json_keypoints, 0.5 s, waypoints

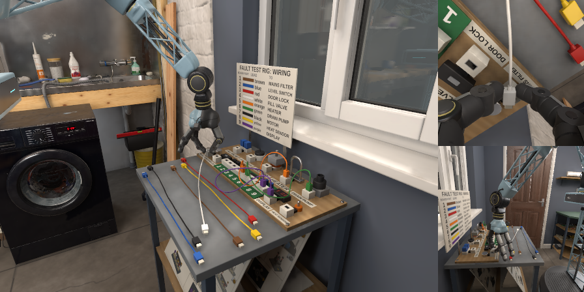R 741 215 50, 9 10 -99, -73 68 0, 11, tips 0 -20 175, 30 106 170, 0 14 178, -30 112 168. Base. Camera 354 -707 447, 40 84 -36, 90 -44 -2
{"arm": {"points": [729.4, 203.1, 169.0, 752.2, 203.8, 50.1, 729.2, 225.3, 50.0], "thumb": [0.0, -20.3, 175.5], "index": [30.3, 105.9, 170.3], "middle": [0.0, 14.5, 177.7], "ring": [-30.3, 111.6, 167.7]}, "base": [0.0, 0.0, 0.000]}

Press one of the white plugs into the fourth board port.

{"arm": {"points": [734.6, 215.8, 186.5, 738.9, 211.5, 66.2, 727.9, 228.2, 66.9], "thumb": [0.0, -16.0, 174.1], "index": [30.3, 105.5, 170.5], "middle": [0.0, 8.3, 176.4], "ring": [-30.3, 111.5, 167.7]}}
